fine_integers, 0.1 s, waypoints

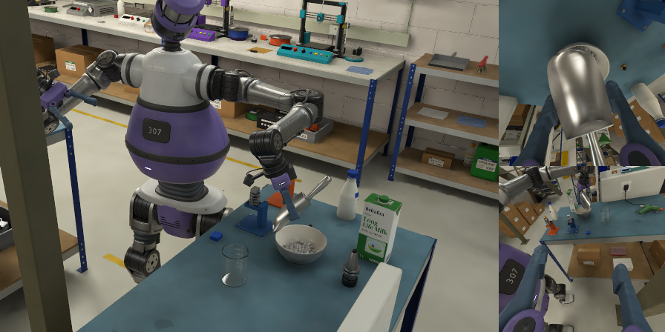R 449 -89 1217, -4 91 -41, 90 -15 -42, 100. L 464 609 1075, -19 34 -92, -87 -49 -1, 73. Camera 1609 898 1762, -85 -31 -44, -37 93 5
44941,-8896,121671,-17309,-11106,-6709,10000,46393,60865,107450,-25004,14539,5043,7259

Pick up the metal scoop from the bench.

44912,-8927,121613,-17308,-11105,-6713,10000,48066,54330,106495,-26988,13153,2682,6339
